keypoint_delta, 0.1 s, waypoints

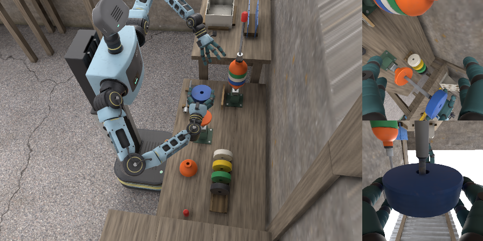R 13 1105 887, 21 -1 98, -98 0 21, 100, tips 19 -58 131, 19 59 131, -19 54 132, -19 -54 132. L 89 1113 1127, 43 67 -60, 52 -73 -44, 112, tips 19 66 131, 19 -66 131, -19 -66 131, -19 66 131. Base. Camera 2125, -7 83 55, 100 8 0

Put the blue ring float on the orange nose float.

R500512500485504503515505496t500503501i500496501m500501500r500500500 L500500500498503502502497497i500500500m500500500r500500500 B500500500
